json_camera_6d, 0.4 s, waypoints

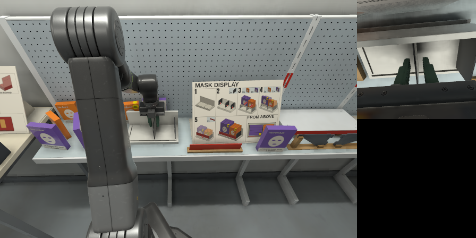R -119 24 830, 0 74 67, 100 -2 2, 24. Base. Head -36 42. Camera 653, 0 -74 -67
{"arm": {"position": [-0.119, 0.024, 0.830], "rotation": [-0.024, -0.673, 0.739, 1.000, -0.015, 0.019], "gripper": 0.024}, "base": [0.000, 0.000, 0.000], "head": [-0.629, 0.739]}

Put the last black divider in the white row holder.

{"arm": {"position": [-0.159, -0.005, 0.801], "rotation": [-0.025, -0.673, 0.739, 1.000, -0.017, 0.018], "gripper": 0.024}, "base": [0.000, 0.000, 0.000], "head": [-0.628, 0.739]}
